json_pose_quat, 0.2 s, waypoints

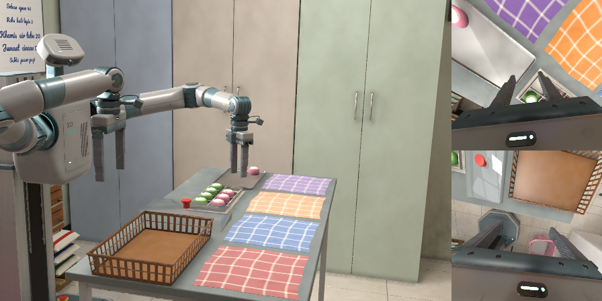R 403 -332 201, 0 0 -100, 0 -100 0, 128. L 670 249 70, 0 0 -100, 67 -75 0, 62. Base. Camera 1005 -1646 569, -20 96 -21, 98 20 2
{"right": {"position": [0.403, -0.332, 0.201], "rotation": [0.001, -1.000, 0.000, 0.001], "gripper": 0.128}, "left": {"position": [0.670, 0.249, 0.070], "rotation": [0.002, 0.934, 0.357, 0.000], "gripper": 0.062}, "base": [0.000, 0.000, 0.000]}

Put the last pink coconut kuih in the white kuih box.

{"right": {"rotation": [0.000, -1.000, 0.000, 0.001]}, "left": {"position": [0.675, 0.307, 0.070], "rotation": [0.000, 0.934, 0.357, 0.001]}}
